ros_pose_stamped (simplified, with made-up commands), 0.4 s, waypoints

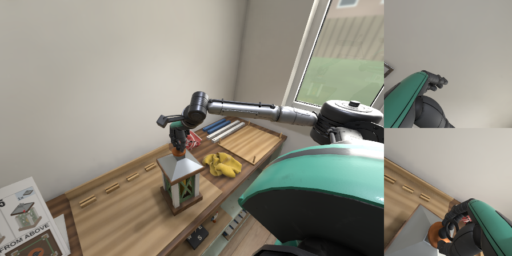R 441 -355 305, 0 -1 -100, 98 -20 0, 27, tips 15 25 125, 24 67 125, 6 67 125, -10 41 63, -22 39 55. L 464 295 645, 22 -97 2, -97 -22 -9, 96, tips 15 12 123, 21 -106 124, 4 -106 125, -13 -107 122, -28 -104 102. Base. Head -44 30. Camera 68 -63 656, 62 -60 -50, -69 -72 0
right_pose: {position: {x: 0.4414, y: -0.3551, z: 0.3048}, orientation: {x: 0.775, y: 0.632, z: -0.005, w: 0.005}}
right_gripper: {position: 0.0268}
right_thumb: {thumb_x: 0.0149, thumb_y: 0.0254, thumb_z: 0.1246}
right_index: {index_x: 0.0237, index_y: 0.0671, index_z: 0.1253}
right_middle: {middle_x: 0.0063, middle_y: 0.0673, middle_z: 0.1254}
right_ring: {ring_x: -0.0098, ring_y: 0.0406, ring_z: 0.0627}
right_little: {little_x: -0.0217, little_y: 0.0393, little_z: 0.0553}
left_pose: {position: {x: 0.4638, y: 0.2947, z: 0.6448}, orientation: {x: 0.528, y: -0.460, z: 0.578, w: 0.420}}
left_gripper: {position: 0.0960}
left_thumb: {thumb_x: 0.0151, thumb_y: 0.0120, thumb_z: 0.1231}
left_index: {index_x: 0.0211, index_y: -0.1056, index_z: 0.1242}
left_middle: {middle_x: 0.0040, middle_y: -0.1062, middle_z: 0.1253}
left_ring: {ring_x: -0.0126, ring_y: -0.1069, ring_z: 0.1215}
left_little: {little_x: -0.0281, little_y: -0.1044, little_z: 0.1022}
base: {forward: 0.0000, left: 0.0000, turn_left: 0.000}
head: {pan: -0.764, tilt: 0.518}

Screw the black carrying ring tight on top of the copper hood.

right_pose: {position: {x: 0.4425, y: -0.3553, z: 0.3061}, orientation: {x: 0.473, y: 0.881, z: 0.000, w: 0.007}}
right_gripper: {position: 0.0259}
right_thumb: {thumb_x: 0.0152, thumb_y: 0.0259, thumb_z: 0.1246}
right_index: {index_x: 0.0238, index_y: 0.0677, index_z: 0.1253}
right_middle: {middle_x: 0.0062, middle_y: 0.0674, middle_z: 0.1254}
right_ring: {ring_x: -0.0098, ring_y: 0.0407, ring_z: 0.0656}
right_little: {little_x: -0.0208, little_y: 0.0392, little_z: 0.0582}
left_pose: {position: {x: 0.4647, y: 0.2949, z: 0.6445}, orientation: {x: 0.529, y: -0.459, z: 0.577, w: 0.421}}
base: {forward: 0.0001, left: 0.0000, turn_left: 0.000}
head: {pan: -0.762, tilt: 0.519}
